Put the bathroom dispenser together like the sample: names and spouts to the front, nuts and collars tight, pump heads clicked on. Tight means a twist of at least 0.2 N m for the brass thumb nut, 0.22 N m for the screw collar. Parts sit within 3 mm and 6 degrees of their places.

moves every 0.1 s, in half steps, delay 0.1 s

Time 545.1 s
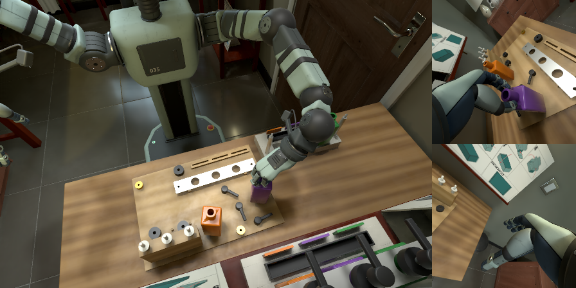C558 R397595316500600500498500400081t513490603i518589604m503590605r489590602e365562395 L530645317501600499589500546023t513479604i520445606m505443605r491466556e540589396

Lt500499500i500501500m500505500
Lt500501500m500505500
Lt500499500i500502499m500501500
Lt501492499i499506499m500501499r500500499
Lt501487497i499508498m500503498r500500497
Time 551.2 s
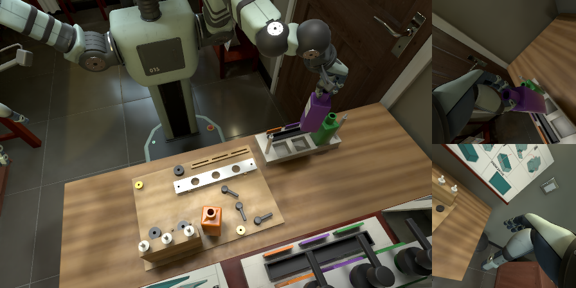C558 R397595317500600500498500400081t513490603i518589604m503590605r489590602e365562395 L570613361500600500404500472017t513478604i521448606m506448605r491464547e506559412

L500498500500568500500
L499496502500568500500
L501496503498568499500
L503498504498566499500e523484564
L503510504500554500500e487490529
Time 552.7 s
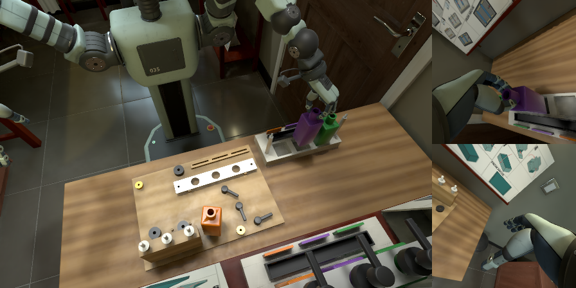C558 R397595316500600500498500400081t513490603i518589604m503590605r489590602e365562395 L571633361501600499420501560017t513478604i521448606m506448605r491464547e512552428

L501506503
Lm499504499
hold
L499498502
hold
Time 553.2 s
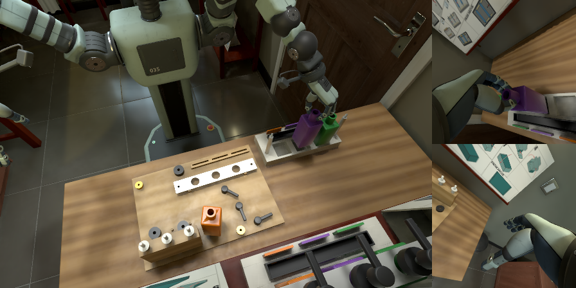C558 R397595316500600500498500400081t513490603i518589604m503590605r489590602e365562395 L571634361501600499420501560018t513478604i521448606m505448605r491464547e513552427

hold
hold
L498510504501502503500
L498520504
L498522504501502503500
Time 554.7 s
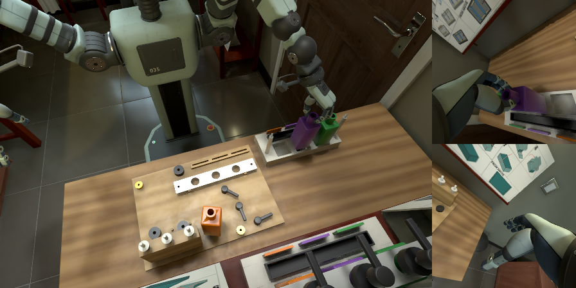C558 R397595316500600500498500400081t513490603i518589604m503590605r489590602e365562395 L570637361499600500421500561017t512478604i521448606m505448605r491464547e514553427

L501480503
L499490502
hold
hold
hold
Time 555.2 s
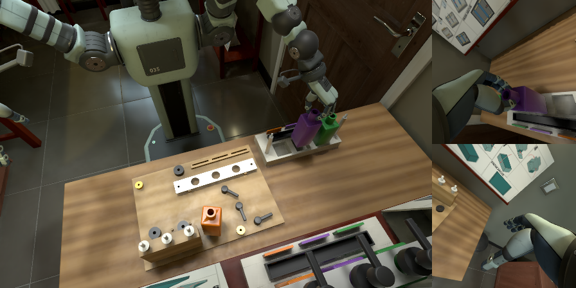C558 R397595316500600500498500400081t513490603i518589604m503590605r489590602e365562395 L570634361499600500421500561017t512478604i521448606m505448605r491464547e513552428

hold
L501498503500498496500
L504500502500494491500
L502500501
hold
hold
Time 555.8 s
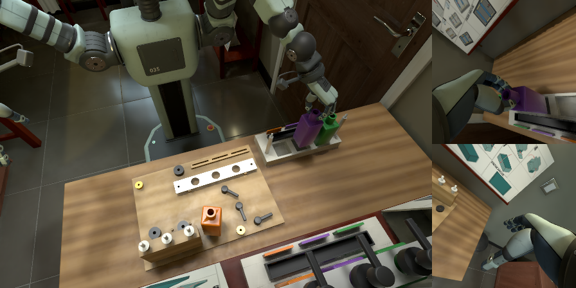C558 R397595316500600500498500400081t513490603i518589604m503590605r489590602e365562395 L571634361503600500419503559017t512478604i521448606m505448605r491464547e511553426

hold
hold
hold
hold
hold
L499512502500502500500
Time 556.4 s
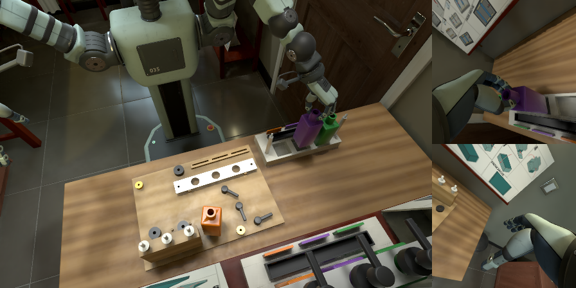C558 R397595316500600500498500400081t513490603i518589604m503590605r489590602e365562395 L571634361503600500419503559017t512478604i521448606m505448605r491464547e511553426

L498522504500504500500
L498524504499504502500
L501516503m501505497
L501514503
L499512502
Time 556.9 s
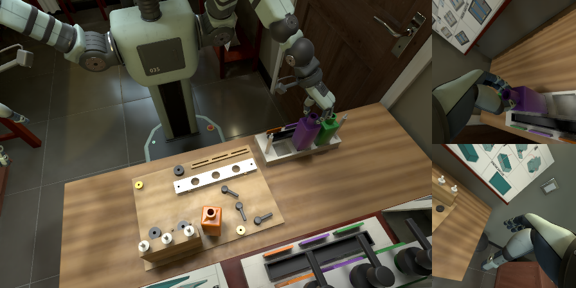C558 R397595316500600500498500400081t513490603i518589604m503590605r489590602e365562395 L571639361502600499421502561017t512478604i521448606m505448605r491464547e513553425

hold
hold
hold
L501508503
L501518503t502489497i498508497m499503499
L501522503t501496499i499503499m500501499
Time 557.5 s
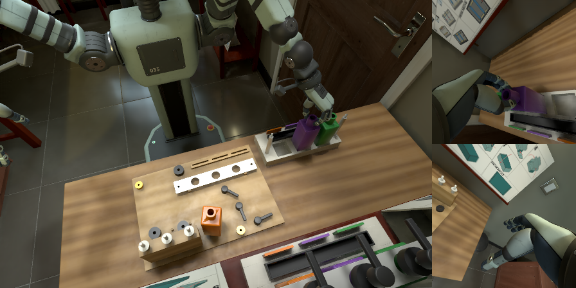C558 R397595316500600500498500400081t513490603i518589604m503590605r489590602e365562395 L571641361503600499421502561017t512478604i521448606m506448605r491464547e514554424

L501520503500502500500t500501500i500499500m500499500
L501514503
L501508503i500499500m500499500
Lt500501500i500499500m500499500
Lt500503500i500497500m500497500
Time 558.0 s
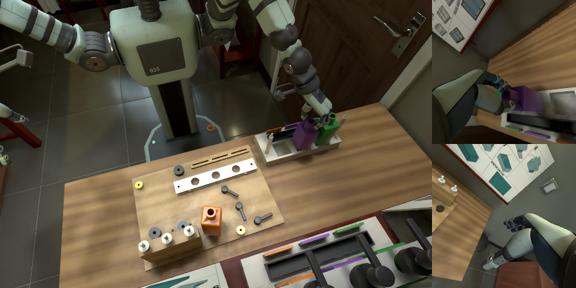C558 R397595316500600500498500400081t513490603i518589604m503590605r489590602e365562395 L571645361503600499421502561021t512480604i521446606m506446605r491464547e516555422

Lt500507500i500491500m500493500r500501502
Li499491500m500491500r500502505
Lt500503500r500502506
Lr500501505
Lr500500504
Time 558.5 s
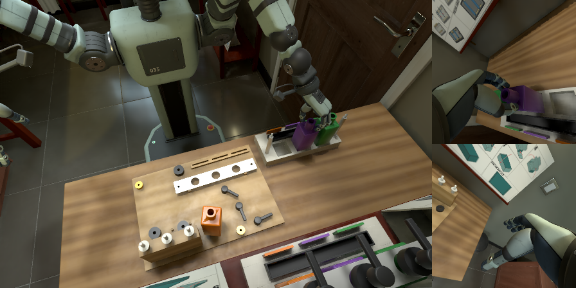C558 R397595316500600500498500400081t513490603i518589604m503590605r489590602e365562395 L571646361502600499421502561036t512486604i520437606m506438605r492466551e516555422

hold
hold
Lr500500501
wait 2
L500480500
L496460498t500501500i500499499m500498500
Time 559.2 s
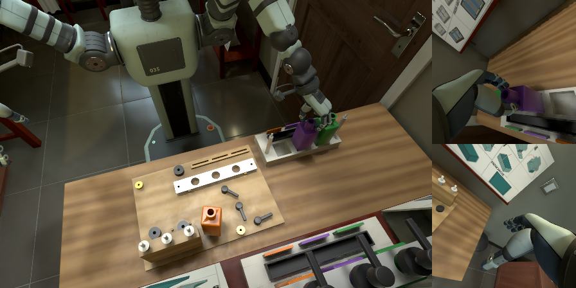C558 R397595316500600500498500400081t513490603i518589604m503590605r489590602e365562395 L571645360502600499421502561037t512486604i520436606m506436605r492466555e516555422

L482448486500506500500t500502500i500497499m500497500
L462450469500512500500i500497500
L440466446500518500500
L425486432500522500500
L416498427500524500500
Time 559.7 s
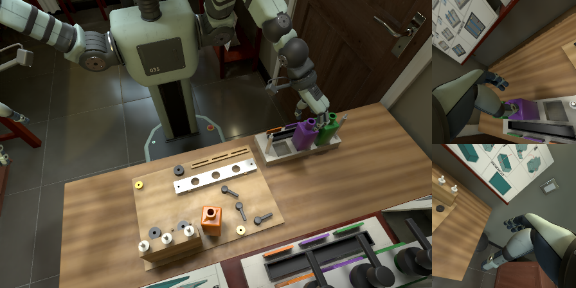C558 R397595317500600500498500400081t513490603i518589604m503590605r489590602e365562395 L559635350503600499429502570041t512487604i520433605m506434605r492466555e509554423

L416498427500524500500
L415498429502526501500
L416498427501526503500
L418498428499524502500
L418498428499524502500
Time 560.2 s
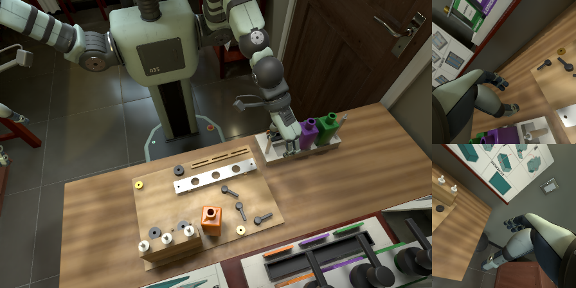C558 R397595316500600500498500400081t513490603i518589604m503590605r489590602e365562395 L537635331502600500446501584041t512487604i520433605m506433605r492466555e502557415

L416498427499526502500
L418498428499526502500
L418498428500524500500
L418496428500524500500
L418498428499526502500
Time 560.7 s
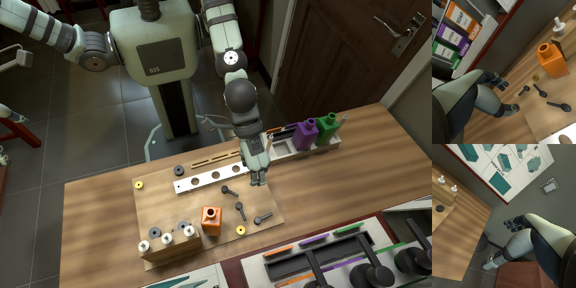C558 R397595316500600500498500400081t513490603i518589604m503590605r489590602e365562395 L515634311501600500466500594041t512487604i520433605m506433605r492466555e498564404

L419498429499524502500
L426498435499522502500
L434498444497520501500
L451504459497516501500
L468510475500510500500
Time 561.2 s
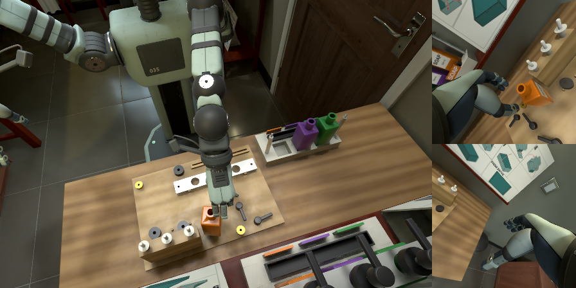C558 R397595316500600500498500400081t513490603i518589604m503590605r489590602e365562395 L497635295501600500485501599041t512487604i520433605m506433605r492466555e495576393

L486510488
L496508498
hold
hold
hold
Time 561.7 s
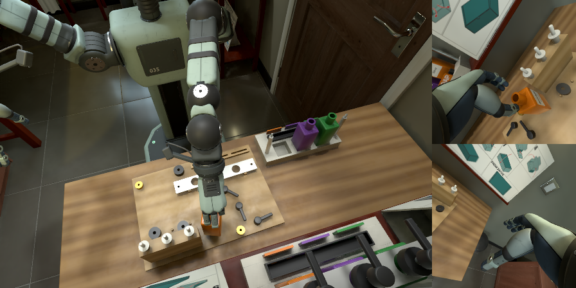C558 R397595316500600500498500400081t513490603i518589604m503590605r489590602e365562395 L494636293501600500487500599041t512487604i520433605m506433605r492466555e494579391

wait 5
L503512504499502502500t501498500i500503500m500503500
L502526505t501495500i500502500m500502500
L502534505t500498500m500501500
L503532504t500496500i500503500m500503500
L501524503t500496500i500505500m500505500
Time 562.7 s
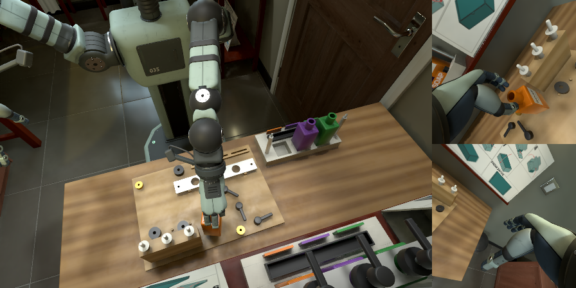C558 R397595316500600500498500400081t513490603i518589604m503590605r489590602e365562395 L495641293500600500488500599037t513484605i520435606m506435605r492466555e495579390

L501514503t500496500i500505500
Lt500496500i500506500m500504500
Lt500496500i500506500m500504500
Lt500496500i500506500m500504500
Lt500496500i500506500m500504500
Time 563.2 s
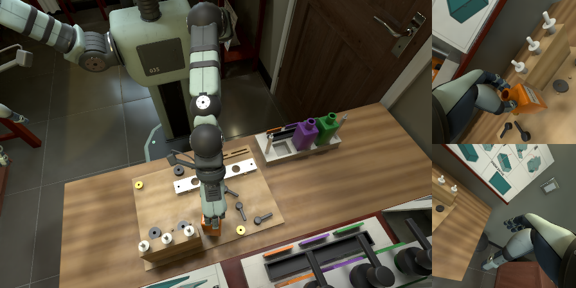C558 R397595316500600500498500400081t513490603i518589604m503590605r489590602e365562395 L495645293500600499487501599024t513479605i520443606m506442605r492466555e495580390

Lt500496500m500504500
Lt500500499i500501499m500505500
Lt500496499i500503499m500501500
Lt501490497i499506498m499502498r500500498
Lt501485496i499507498m499503498
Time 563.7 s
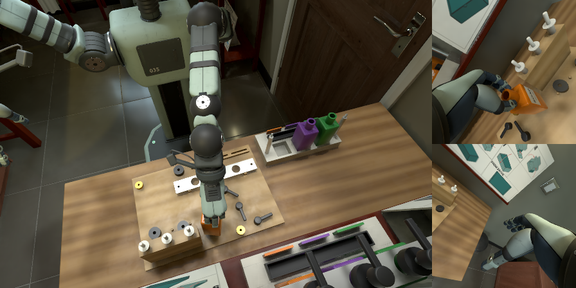C558 R397595316500600500498500400081t513490603i518589604m503590605r489590602e365562395 L495645293500600500487500599020t513479605i520446605m506446606r492466555e495580390

Lt501488497r500500497
Lt501490498
Lr500500498
Lt501489498m500504499r500500498
Lt501489497r500500498
Lr500500498
